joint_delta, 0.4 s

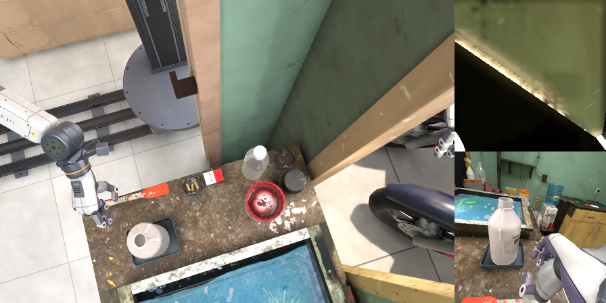R joints 21 54 -50 108 4 -45 98, 557 -244 99, 32 36 -87, 90 -40 17, 17, tips 17 24 106, 17 67 107, 6 44 74, -10 40 66, -21 39 60. L joints 56 39 -5 86 39 -103 1, 625 427 409, 0 0 -100, -100 0 0, 96, tips 15 12 123, 21 -106 124, 4 -106 125, -13 -107 122, -28 -104 102. Torso joints 722. Camera 716 -7 1092, -21 8 -97, 30 95 1

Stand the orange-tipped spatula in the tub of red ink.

R588535419507634447306498t501502501i500501500m500500500r500500501l500500499
